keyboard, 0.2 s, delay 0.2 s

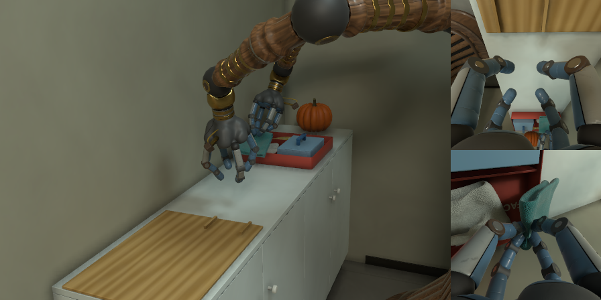R 114 519 1925, -39 86 -32, -86 -46 -21, 9, tips 0 -12 178, 19 3 179, 1 16 180, -15 -1 180. L 4 478 1358, 11 97 23, -93 18 -31, 60, tips 0 39 179, 40 0 179, 0 -40 179, -40 0 179. Base. Camera 1391, -1 29 96, 100 4 0

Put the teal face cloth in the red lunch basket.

R> d3 f4 w5 k1 x8
